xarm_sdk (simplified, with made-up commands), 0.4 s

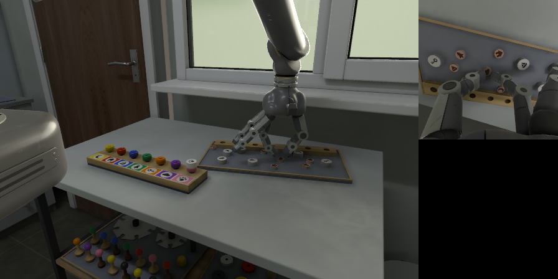R 639 -345 46, -1 0 -100, -19 98 0, 11, tips 0 -18 176, 30 125 157, 0 16 178, -30 124 157. Base. Camera -116 -360 351, 90 27 -35, 28 -96 -2
arm.set_servo_cartesian([639.3, -344.7, 46.2, 179.8, -0.4, -169.0])
arm.set_gripper_position(60)
arm.move_thumb(0.0, -18.2, 175.7)
arm.move_index(30.3, 125.0, 156.7)
arm.move_middle(0.0, 15.8, 177.9)
arm.move_ring(-30.3, 124.5, 156.7)
base.move(0.0, 0.0, 0.0)

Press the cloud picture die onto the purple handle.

arm.set_servo_cartesian([639.3, -343.8, 43.3, 180.0, -0.2, -169.1])
arm.set_gripper_position(16)
arm.move_thumb(0.0, -13.7, 175.7)
arm.move_index(30.3, 124.3, 157.3)
arm.move_middle(0.0, 11.3, 177.9)
arm.move_ring(-30.3, 124.5, 156.6)
base.move(-0.1, 0.0, 0.0)
